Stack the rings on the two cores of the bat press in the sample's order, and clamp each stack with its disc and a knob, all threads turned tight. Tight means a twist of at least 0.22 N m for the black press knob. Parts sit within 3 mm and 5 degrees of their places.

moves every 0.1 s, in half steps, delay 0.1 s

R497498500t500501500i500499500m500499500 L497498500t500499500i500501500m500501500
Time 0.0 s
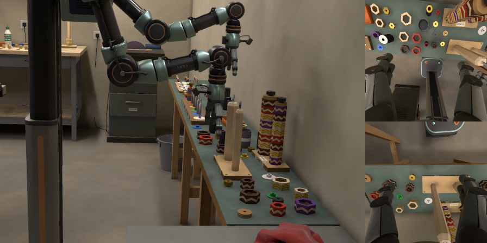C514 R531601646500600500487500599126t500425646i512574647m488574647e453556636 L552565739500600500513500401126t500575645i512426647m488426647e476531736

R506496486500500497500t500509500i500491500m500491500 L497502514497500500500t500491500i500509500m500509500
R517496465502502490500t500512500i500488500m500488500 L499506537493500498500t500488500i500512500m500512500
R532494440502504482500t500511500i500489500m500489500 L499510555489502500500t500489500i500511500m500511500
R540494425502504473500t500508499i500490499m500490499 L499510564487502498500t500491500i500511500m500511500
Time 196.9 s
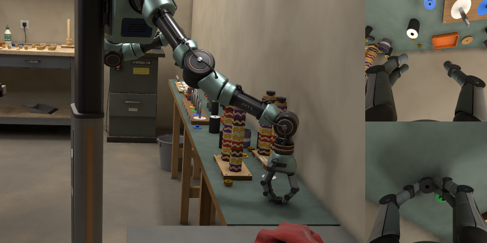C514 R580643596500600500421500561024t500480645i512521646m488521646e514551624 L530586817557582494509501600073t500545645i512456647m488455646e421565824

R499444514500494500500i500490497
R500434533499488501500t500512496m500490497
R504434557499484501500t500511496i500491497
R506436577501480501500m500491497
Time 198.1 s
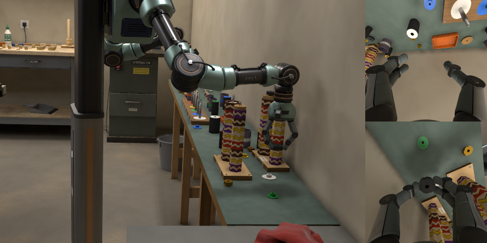C514 R584611633500600499405500532025t500479645i512521646m488521646e506553621 L530586817557582494509501600073t500545645i512456647m488455646e421565824

R501484524
Rt500508497
R497498500
hold
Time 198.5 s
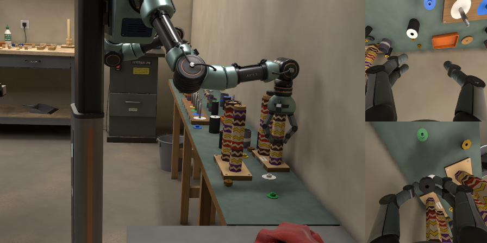C514 R585608639500600499404500528025t500479645i512521646m488521646e507555624 L530586817557582494509501600073t500545645i512456647m488455646e421565824

Rt500509497
hold
R497500500m500492498
hold
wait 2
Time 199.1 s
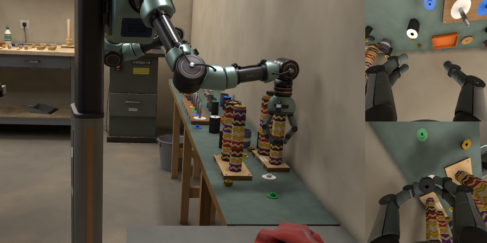C514 R585608639500600499404500528025t500479645i512521646m488521646e507555624 L530586817557582494509501600073t500545645i512456647m488455646e421565824

B499501497
B497505489
B495511476
B492518463
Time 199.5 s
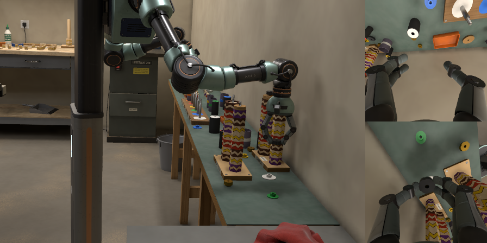C514 R584608638500600499404500529025t500479645i512521646m488521646e505555624 L530586816557582493510501599073t500545645i512456647m488455646e422565824

B489524452
B487528443
B486533433
B485536426
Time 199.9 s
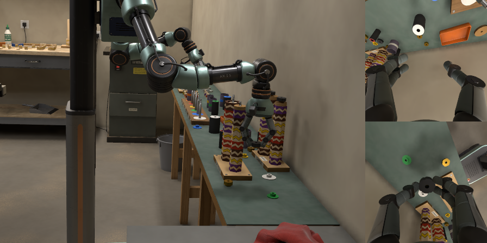C514 R561608625500600499410500544025t500479645i512521646m488521646e486555623 L536586810556582484526501597073t500545645i512456647m488455646e429564834

B484538422
R500498503 B484538420
B485538421
B485538421
